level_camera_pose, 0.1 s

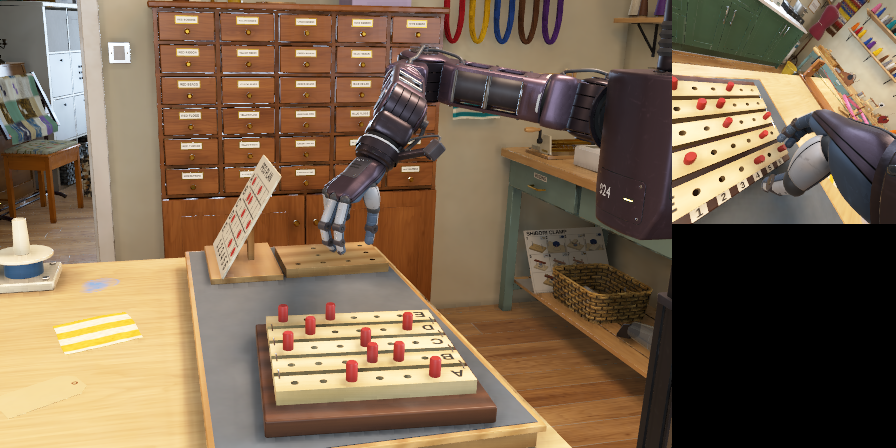R 29 291 960, 0 100 0, -76 0 -65, 47, tips 12 9 105, 21 68 106, 6 70 106, -9 34 54, -18 34 48. Base. Camera 480, 0 27 96, 100 -2 0
R507573490500600500424500435047t500500500i500500500m500500500r500500500l500500500 B500500500

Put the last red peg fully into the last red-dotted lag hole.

R514567493500600500424500435053t500499500i499504499m499503500l500500501
